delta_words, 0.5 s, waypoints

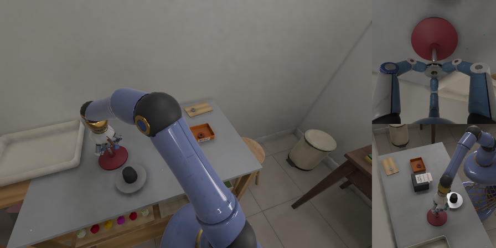R -364 595 454, -22 96 18, -91 -14 -38, 33, tips 0 -24 132, 21 13 132, -21 13 133. Base. Camera 698, 0 71 70, 100 0 0

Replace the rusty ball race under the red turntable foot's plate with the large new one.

R right 1 down 40 near 1 tipaway 0 close 15t500511493i485495492m513490491 B500500500
